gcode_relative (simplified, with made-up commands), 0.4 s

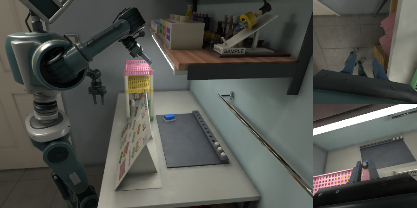R 539 -66 396, 62 -37 -69, -51 -86 1, 20. L 331 270 62, 0 0 -100, 70 -71 0, 46. Base. Camera -88 -990 670, 53 73 -44, 81 -59 0

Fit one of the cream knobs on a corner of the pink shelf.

T1 G91 G1 X6.4 Y-0.6 Z-2.2 A-0.1 B-0.1 C0.1 S0.5
